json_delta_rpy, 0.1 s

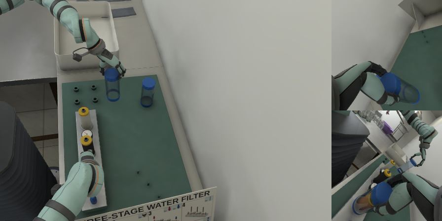R 403 -196 193, 0 0 -100, 8 100 0, 50, tips 14 8 105, 18 72 105, 4 71 105. L 523 158 233, -1 1 -100, -93 38 1, 50, tips 12 -8 105, 18 -71 105, 3 -72 105. Base. Camera 462 -525 985, 25 53 -81, 96 -24 14

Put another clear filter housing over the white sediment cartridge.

{"right": {"grip": 0.44}, "left": {"position": {"x": -10.7, "y": -11.3, "z": 16.7}, "rotation": {"roll": 0.0, "pitch": -0.1, "yaw": 4.2}, "grip": 0.45}}
